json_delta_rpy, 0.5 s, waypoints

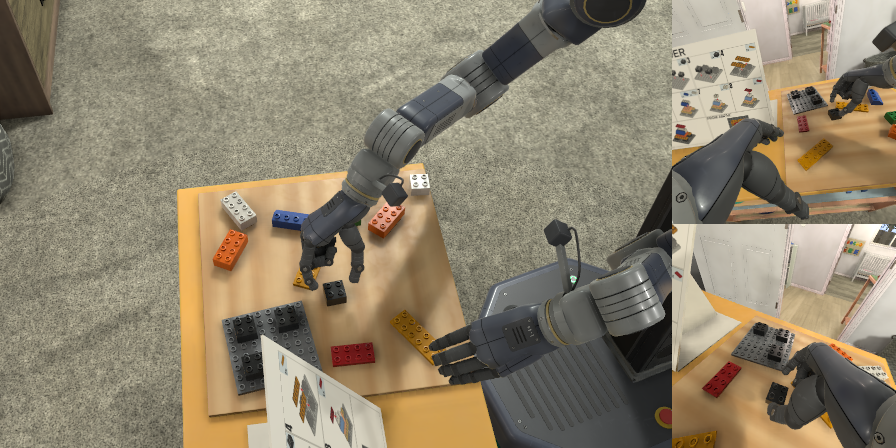R 564 -75 55, 7 43 -90, 99 -16 0, 30, tips 16 15 124, 15 78 125, 7 44 74, -10 40 66, -21 39 59. L 430 120 119, 0 -43 -91, -100 -1 0, 96, tips 15 12 123, 21 -106 124, 4 -106 125, -13 -107 122, -28 -104 102. Base. Camera 799 536 1103, -21 -55 -81, -93 37 0

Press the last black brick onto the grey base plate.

{"right": {"position": {"x": -0.1, "y": 0.6, "z": -10.0}, "rotation": {"roll": -0.1, "pitch": 0.1, "yaw": 0.0}, "grip": 0.32, "thumb": {"thumb_x": 0.1, "thumb_y": -0.1, "thumb_z": 0.0}, "index": {"index_x": -0.1, "index_y": 0.2, "index_z": 0.0}, "middle": {"middle_x": 0.0, "middle_y": 0.4, "middle_z": -0.4}, "ring": {"ring_x": 0.0, "ring_y": 0.1, "ring_z": 0.3}, "little": {"little_x": 0.1, "little_y": 0.7, "little_z": -0.8}}, "left": {"position": {"x": -0.2, "y": -0.3, "z": -0.1}, "rotation": {"roll": 0.0, "pitch": -0.2, "yaw": 0.1}}, "base": {"forward": 0.1, "left": 0.0, "turn_left": 0.0}}
